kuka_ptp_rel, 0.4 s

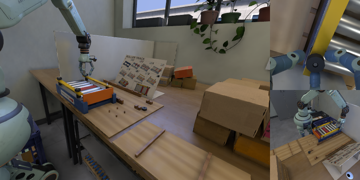R joints -33 41 84 -6 49 -133, 463 310 876, -1 -1 -100, -98 18 1, 36, tips 0 -26 147, 22 13 147, -22 13 147. Torso joints 263. Base. Camera 15 -581 1108, 71 62 -34, 67 -74 6

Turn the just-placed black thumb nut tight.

PTP_REL {A1 0.01, A2 -0.01, A3 0.01, A4 0.04, A5 0.00, A6 -28.73}
GRIP(11.2)
SET_thumb({thumb_x 0.0, thumb_y 5.0, thumb_z -1.3})
SET_index({index_x -5.4, index_y -3.6, index_z -1.9})
SET_middle({middle_x 5.8, middle_y -2.7, middle_z -1.9})
